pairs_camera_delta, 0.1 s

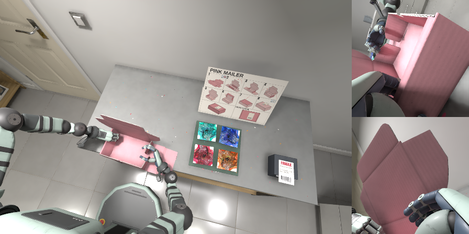R -178 192 935, -97 -21 9, 22 -97 7, 34, tips 15 17 105, 18 63 105, 3 64 105, -9 64 102. L -371 119 1016, 10 11 99, -95 -27 13, 21, tips 13 -25 103, 18 -59 104, 3 -59 104, -10 -58 102. Base. Camera 1819, 0 -39 -92

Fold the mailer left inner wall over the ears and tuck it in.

R: position x=+1 y=+0 z=+2 rotation rx=-0.2 ry=-0.2 rz=+0.0 grip=+1 thumb thumb_x=-2 thumb_y=+0 thumb_z=+0 index index_x=+0 index_y=-1 index_z=+0 middle middle_x=-1 middle_y=-1 middle_z=+0 ring ring_x=-2 ring_y=+0 ring_z=+0 | L: position x=-2 y=-1 z=+1 rotation rx=-0.3 ry=+1.1 rz=+0.1 grip=-21 thumb thumb_x=+2 thumb_y=-16 thumb_z=-5 index index_x=-1 index_y=+11 index_z=-3 middle middle_x=+0 middle_y=+7 middle_z=-1 ring ring_x=+0 ring_y=+4 ring_z=+0
